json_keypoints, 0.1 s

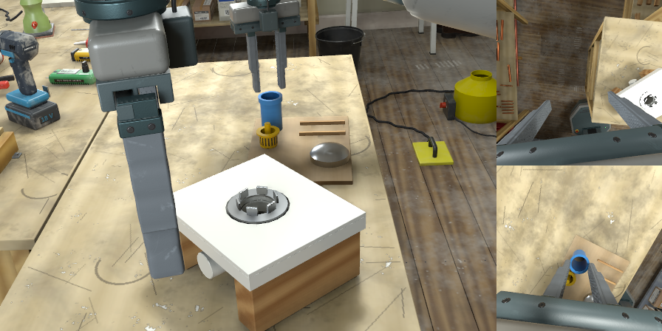R 474 -691 112, 0 0 -100, -100 -3 0, 40. L 710 52 331, 0 0 -100, 0 -100 0, 128. Base. Camera 695 496 613, -12 -86 -50, -98 18 -8
{"right": {"points": [473.9, -690.8, 232.2, 504.1, -690.1, 112.2, 443.7, -691.8, 112.2]}, "left": {"points": [709.7, 51.6, 450.7, 709.7, -22.2, 330.5, 709.5, 125.8, 330.8]}, "base": [0.0, 0.0, 0.000]}

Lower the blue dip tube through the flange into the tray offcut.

{"right": {"points": [474.1, -690.7, 226.4, 491.4, -690.3, 106.4, 456.8, -691.3, 106.4]}, "left": {"points": [709.9, 51.8, 450.6, 709.7, -22.0, 330.5, 709.5, 126.0, 330.7]}, "base": [0.1, 0.1, 0.000]}
